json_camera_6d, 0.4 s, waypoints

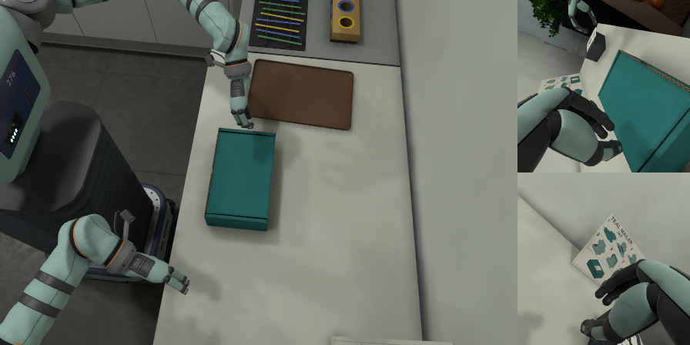R -172 227 769, 34 57 75, 84 18 -51, 30, tips 13 18 105, 18 60 106, 4 61 105. L -27 -131 927, 31 50 81, 9 -86 50, 13, tips 13 -26 104, 17 -52 105, 3 -52 106. Base. Camera 941, 3 -42 -91
{"right": {"position": [-0.172, 0.227, 0.769], "rotation": [0.428, -0.804, 0.414, 0.838, 0.182, -0.514], "gripper": 0.030, "thumb": [0.013, 0.018, 0.105], "index": [0.018, 0.060, 0.106], "middle": [0.004, 0.061, 0.105]}, "left": {"position": [-0.027, -0.131, 0.927], "rotation": [-0.945, 0.086, 0.315, 0.088, -0.862, 0.499], "gripper": 0.013, "thumb": [0.013, -0.026, 0.104], "index": [0.017, -0.052, 0.105], "middle": [0.003, -0.052, 0.106]}, "base": [0.000, 0.000, 0.000]}

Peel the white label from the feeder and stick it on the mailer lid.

{"right": {"position": [-0.189, 0.294, 0.730], "rotation": [0.568, -0.740, 0.361, 0.736, 0.262, -0.624], "gripper": 0.030, "thumb": [0.013, 0.018, 0.105], "index": [0.018, 0.061, 0.106], "middle": [0.004, 0.060, 0.105]}, "left": {"position": [-0.011, -0.103, 0.918], "rotation": [-0.947, 0.087, 0.309, 0.083, -0.864, 0.497], "gripper": 0.013, "thumb": [0.013, -0.026, 0.104], "index": [0.017, -0.052, 0.105], "middle": [0.003, -0.053, 0.105]}, "base": [0.000, 0.000, 0.000]}
